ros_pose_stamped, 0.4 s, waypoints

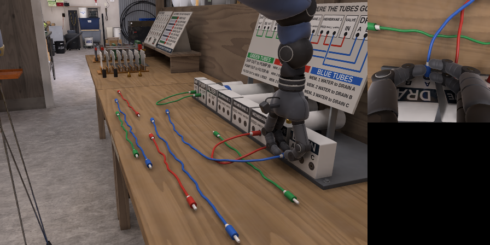R 706 -783 39, 3 3 -100, 22 97 3, 5, tips 0 -17 160, 15 9 162, -15 12 160. Base. Camera 62 -1277 391, 53 79 -32, 83 -56 0
pose: {position: {x: 0.7059, y: -0.7825, z: 0.0393}, orientation: {x: 0.111, y: 0.994, z: 0.015, w: 0.015}}
gripper: {position: 0.0048}
thumb: {thumb_x: 0.0000, thumb_y: -0.0168, thumb_z: 0.1595}
index: {index_x: 0.0152, index_y: 0.0087, index_z: 0.1619}
middle: {middle_x: -0.0152, middle_y: 0.0123, middle_z: 0.1599}
base: {forward: 0.0000, left: 0.0000, turn_left: 0.000}

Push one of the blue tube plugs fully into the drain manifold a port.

pose: {position: {x: 0.7038, y: -0.7828, z: 0.0377}, orientation: {x: 0.107, y: 0.994, z: 0.016, w: 0.015}}
gripper: {position: 0.0224}
thumb: {thumb_x: 0.0000, thumb_y: -0.0238, thumb_z: 0.1598}
index: {index_x: 0.0152, index_y: 0.0222, index_z: 0.1607}
middle: {middle_x: -0.0152, middle_y: 0.0214, middle_z: 0.1599}
base: {forward: -0.0001, left: 0.0000, turn_left: 0.000}
